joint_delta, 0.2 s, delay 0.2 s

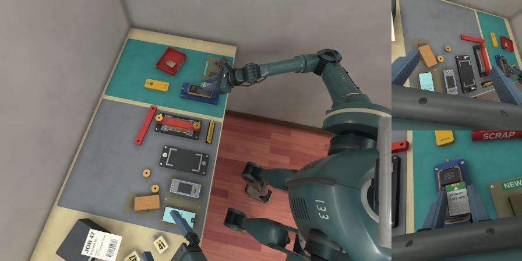R joints 44 66 -51 112 -136 49 38, 554 -298 73, 75 16 -64, 21 -98 0, 33. L joints 42 62 2 131 81 -89 -133, 430 274 308, 73 -36 -58, -16 -92 36, 110. Torso joints 342. Base. Camera 393 187 841, 14 -33 -94, -90 -43 2

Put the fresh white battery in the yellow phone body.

R488481494495477492503467 L499500501500500500500500 B500500500
